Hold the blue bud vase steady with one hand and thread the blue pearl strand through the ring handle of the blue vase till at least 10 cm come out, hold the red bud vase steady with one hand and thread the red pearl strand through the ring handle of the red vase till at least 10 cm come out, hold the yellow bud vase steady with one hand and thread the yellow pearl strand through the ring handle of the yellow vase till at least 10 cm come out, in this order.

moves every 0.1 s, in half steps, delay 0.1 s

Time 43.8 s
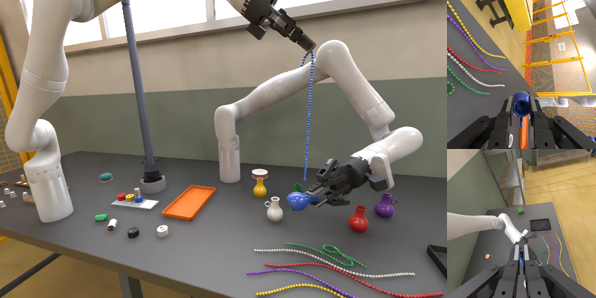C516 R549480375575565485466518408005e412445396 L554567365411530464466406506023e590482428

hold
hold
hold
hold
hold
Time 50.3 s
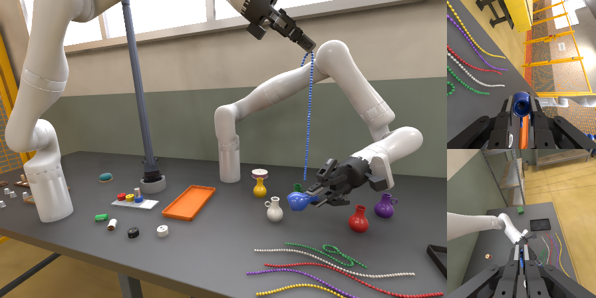C516 R549480375575565485466518408005e413445396 L554567365411530464466406506023e590482428

hold
hold
hold
hold
hold
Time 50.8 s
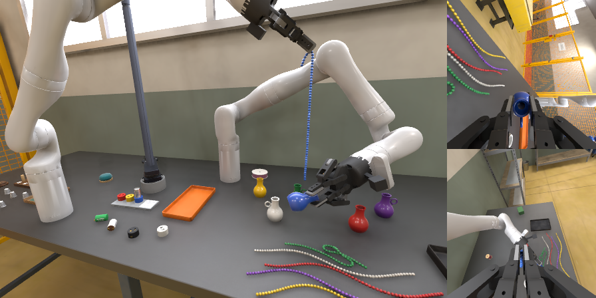C516 R549480375575565485466518408005e413445396 L554567365411530464466406506023e590482428

hold
hold
hold
hold
hold
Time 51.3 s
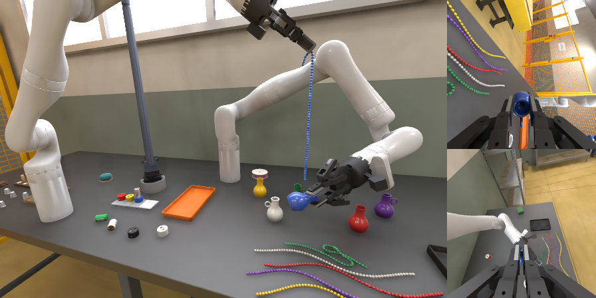C516 R549480375575564485466518408005e413445396 L554567365411530464466406506023e590482428

hold
hold
hold
hold
hold
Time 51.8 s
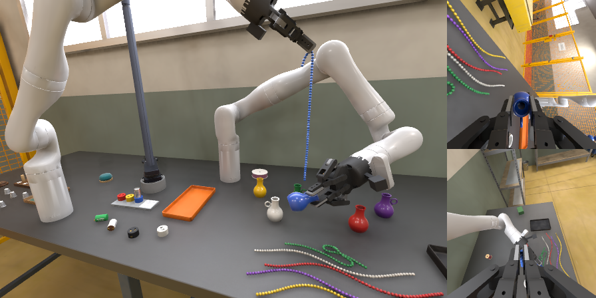C516 R549480375575565485466518408005e413445396 L554567365411530464466406506023e590482428

hold
hold
hold
hold
hold
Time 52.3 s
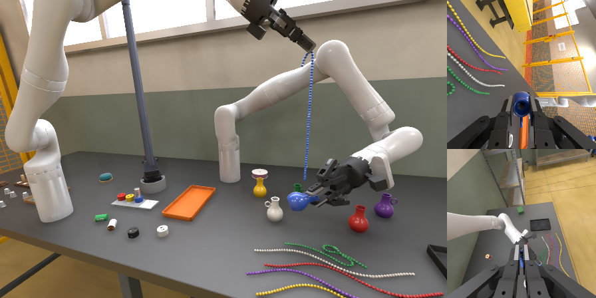C516 R549480375575565485466518408005e413445396 L554567365411530464466406506023e590482428

hold
hold
hold
hold
hold
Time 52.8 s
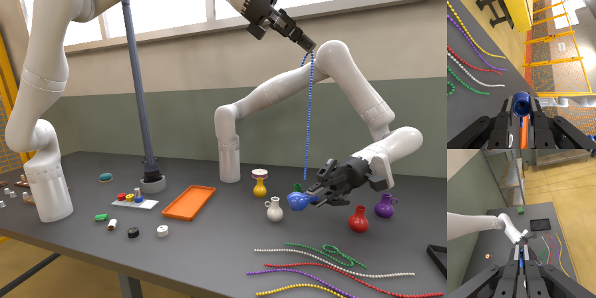C516 R549480375575565485466518408005e413445396 L554567365411530464466406506023e590482428

hold
hold
hold
hold
hold
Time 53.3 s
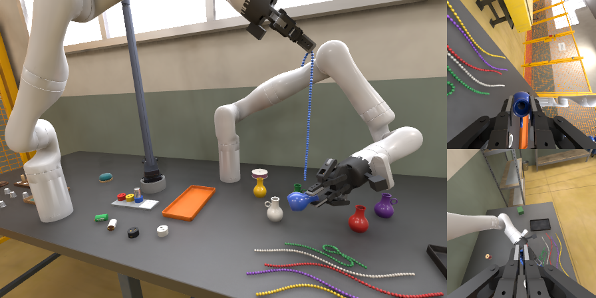C516 R549480375575565485466518408005e413445396 L554567365411530464466406506023e590482428

hold
hold
hold
hold
hold
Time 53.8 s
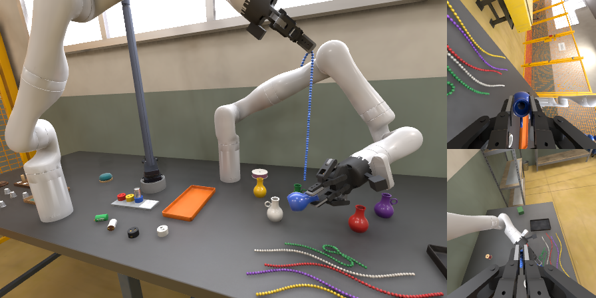C516 R549480375575565485466518408005e413445396 L554567365411530464466406506023e590482428

hold
hold
hold
hold
hold
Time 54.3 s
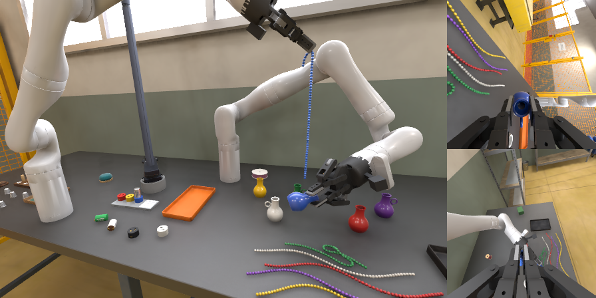C516 R549480375575565485466518408005e413445396 L554567365411530464466406506023e590482428

hold
hold
hold
hold
hold
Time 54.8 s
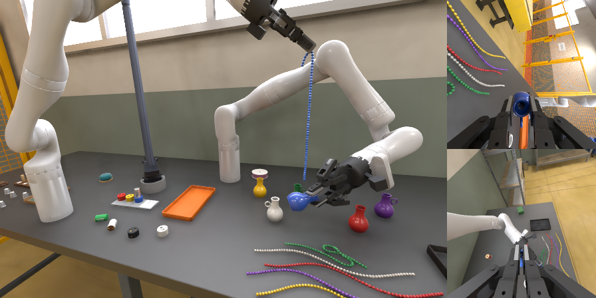C516 R549480375575565485466518408005e413445396 L554567365411530464466406506023e590482428

hold
hold
hold
hold
hold
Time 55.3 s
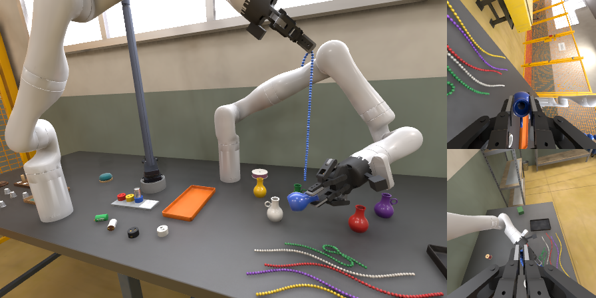C516 R549480375575565485466518408005e413445396 L554567365411530464466406506023e590482428

hold
hold
hold
hold
hold
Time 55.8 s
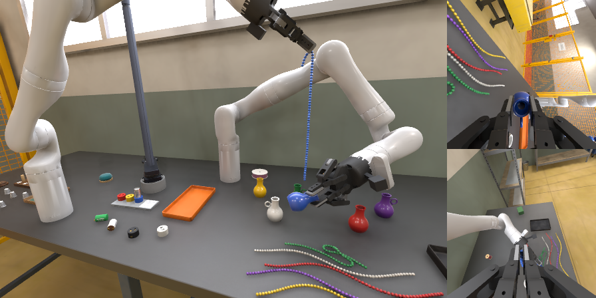C516 R549480375575565485466518408005e413445396 L554567365411530464466406506023e590482428

hold
hold
hold
hold
hold
